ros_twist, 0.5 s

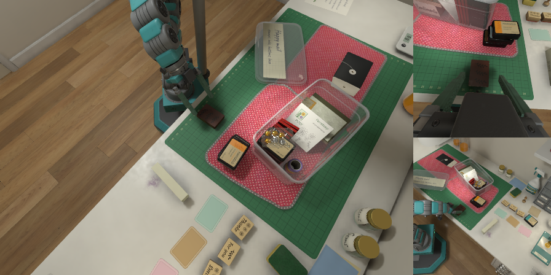R 406 114 833, 45 43 -79, 70 -71 1, 80. Camera 801 97 1459, -39 3 -92, 12 99 -2

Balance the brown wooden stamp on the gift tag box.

twist: {linear: {x: -0.007, y: 0.004, z: 0.001}, angular: {x: 0.00, y: 0.01, z: 0.01}}
gripper: {position: 0.080}
